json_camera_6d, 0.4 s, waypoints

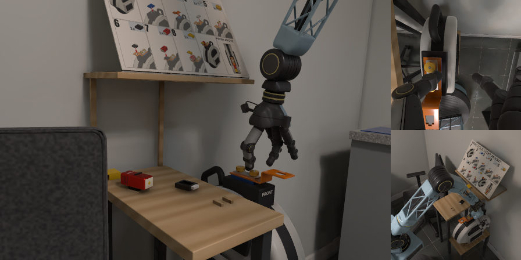R 189 91 872, -14 95 27, 78 -7 62, 67, tips 0 -43 175, 30 125 157, 0 48 178, -30 125 157. Base. Camera 1059, 3 -99 -15
{"arm": {"position": [0.189, 0.091, 0.872], "rotation": [-0.608, -0.298, 0.736, 0.782, -0.066, 0.620], "gripper": 0.067, "thumb": [0.000, -0.043, 0.175], "index": [0.030, 0.125, 0.157], "middle": [0.000, 0.048, 0.178], "ring": [-0.030, 0.125, 0.157]}, "base": [0.000, 0.000, 0.000]}

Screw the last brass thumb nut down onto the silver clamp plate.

{"arm": {"position": [0.160, 0.091, 0.865], "rotation": [-0.618, -0.292, 0.730, 0.775, -0.069, 0.628], "gripper": 0.076, "thumb": [0.000, -0.053, 0.176], "index": [0.030, 0.125, 0.157], "middle": [0.000, 0.047, 0.178], "ring": [-0.030, 0.124, 0.157]}, "base": [0.000, 0.000, 0.000]}
